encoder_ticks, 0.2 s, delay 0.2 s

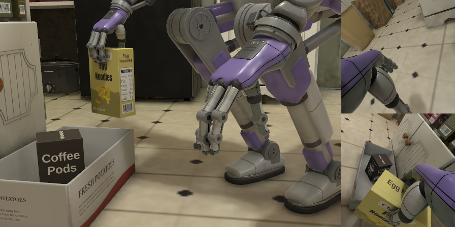R joints 1 101 -50 113 -81 -44 156, 257 -416 315, 0 0 -100, 96 27 0, 53, tips 16 11 125, 21 79 125, 4 79 125, -13 79 122. L joints 13 34 -16 119 -8 -45 42, 381 220 254, 0 0 -100, -100 0 0, 96, tips 15 12 123, 21 -106 124, 4 -106 125, -13 -107 122. Torso joints 16. Camera 764 622 413, -55 -81 -22, -82 57 -2
2057,3199,1480,3336,1123,1545,3823,53,16,11,125,21,79,125,4,79,125,-13,79,122,2196,2437,1864,3407,1960,1538,2532,96,15,12,123,21,-106,124,4,-106,125,-13,-107,122,16

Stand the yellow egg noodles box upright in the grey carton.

2088,3199,1636,3351,1049,1764,3778,39,16,41,119,20,63,122,4,69,123,-12,75,121,2196,2437,1865,3407,1960,1538,2531,96,15,12,123,21,-106,124,4,-106,125,-13,-107,122,16
